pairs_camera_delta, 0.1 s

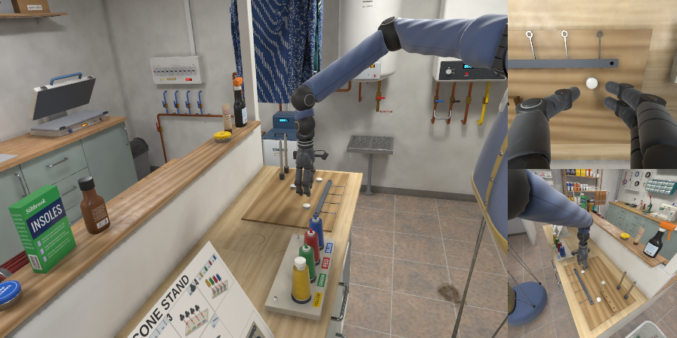R 213 76 1406, 9 92 39, -42 39 -82, 42, tips 0 -33 176, 15 31 178, -15 32 178. Base. Camera 1600, -7 -92 -39

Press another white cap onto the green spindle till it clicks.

position x=+3 y=+28 z=+18 rotation rx=+0.3 ry=+0.2 rz=+0.5 grip=+1 index index_x=+0 index_y=+0 index_z=+0 middle middle_x=+0 middle_y=+0 middle_z=+0 | base forward=+0 left=+0 turn_left=+0.0
